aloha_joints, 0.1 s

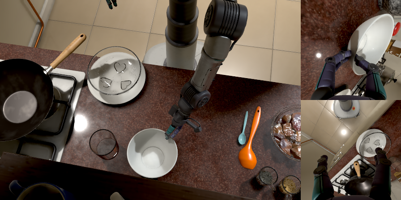R joints 141 -10 47 76 -23 -71 -38, 323 41 263, 0 0 -100, 0 100 0, 83, tips 0 -50 96, 8 49 97, -8 49 97. L joints 122 49 -10 86 127 -12 16, 383 449 58, 63 14 -77, 75 17 64, 1, tips 0 7 95, 8 -2 94, -8 -9 98. Torso joints 414. Camera 531 677 1034, -16 -34 -93, -83 56 -6
[2.126, 0.861, -0.173, 1.503, 2.210, -0.216, 0.273, 0.01, 0.000, 0.007, 0.095, 0.008, -0.002, 0.094, -0.008, -0.009, 0.098, 2.459, -0.179, 0.820, 1.323, -0.399, -1.237, -0.669, 1.00, 0.000, -0.050, 0.096, 0.008, 0.049, 0.097, -0.008, 0.049, 0.097, 0.414]

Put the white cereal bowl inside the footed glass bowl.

[2.164, 0.857, -0.195, 1.522, 2.211, -0.212, 0.272, 0.01, 0.000, -0.023, 0.065, 0.008, 0.019, 0.079, -0.008, 0.022, 0.074, 2.460, -0.177, 0.820, 1.326, -0.400, -1.235, -0.668, 1.00, 0.000, -0.050, 0.096, 0.008, 0.049, 0.097, -0.008, 0.049, 0.097, 0.414]
